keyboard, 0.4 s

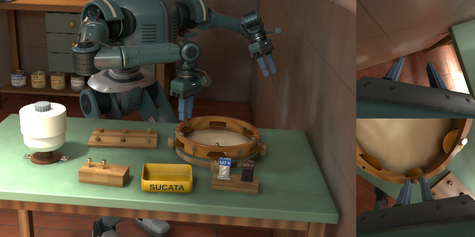R 39 526 1418, -1 100 -1, -58 -2 -81, 22. L 365 470 1776, 38 88 -28, -58 -1 -81, 55. Base. Camera 612, 1 35 94, 100 -3 0

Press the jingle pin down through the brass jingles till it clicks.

R> f3
